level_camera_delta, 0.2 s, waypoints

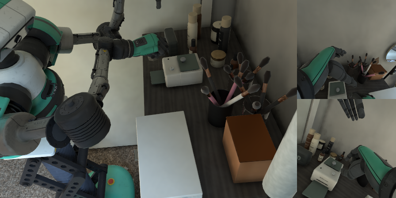R -14 579 774, 48 82 32, 82 -55 16, 17, tips 15 25 124, 15 69 125, 6 43 74, -10 40 65, -21 39 59. L 45 404 824, 31 60 -74, -95 22 -22, 96, tips 15 12 123, 21 -106 124, 4 -106 125, -13 -107 122, -28 -104 102. Camera 756, -8 73 68, 99 10 0

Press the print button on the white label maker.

R504518514490505506493t500498501i500502501m500500501r500500501l501500500 L500500500500500500500t500500500
